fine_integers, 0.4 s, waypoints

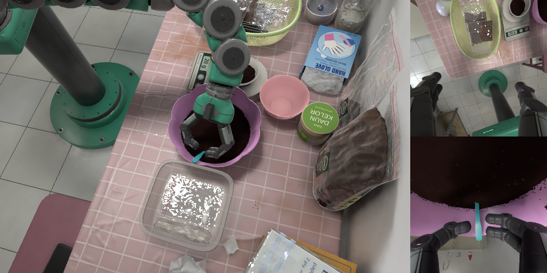R 688 -558 69, -27 -65 -71, 92 -38 0, 22, tips 0 -20 129, 12 19 131, -12 19 131. L 630 -21 364, 0 0 -100, -49 -87 0, 126, tips 0 75 145, 12 -74 147, -12 -74 147. Camera 767 -815 747, -10 40 -91, 99 6 -8
68837,-55818,6937,21375,14315,-8747,2190,0,-2041,12948,1152,1859,13087,-1152,1859,13087,62960,-2132,36392,30375,-8006,-4,12610,0,7515,14544,1151,-7410,14652,-1152,-7410,14652

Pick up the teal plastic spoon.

68310,-56768,6228,21378,14318,-8742,2224,0,-2043,12959,1152,1928,13080,-1152,1928,13080,62960,-2134,36394,30376,-8007,-3,12610,0,7516,14544,1151,-7410,14652,-1152,-7410,14652
